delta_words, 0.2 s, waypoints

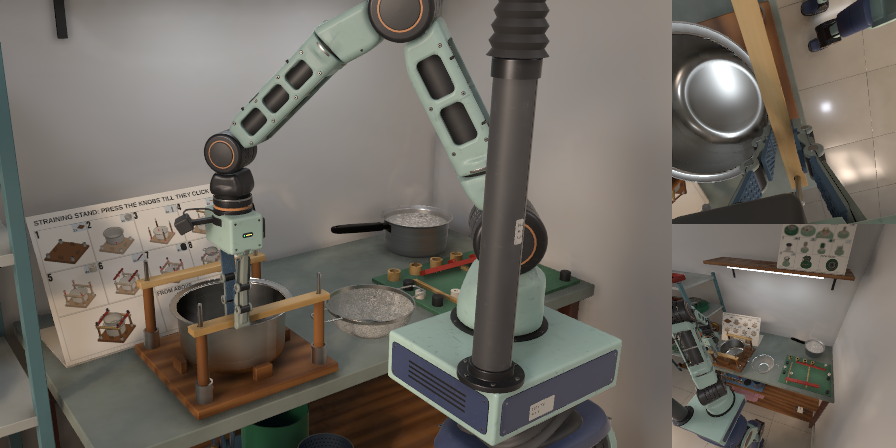R -165 533 1116, 0 100 -1, 58 -1 -82, 23. Base. Camera 1551, 0 32 95, 100 -1 0

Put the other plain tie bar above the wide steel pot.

R right 0 open 16 B500500500
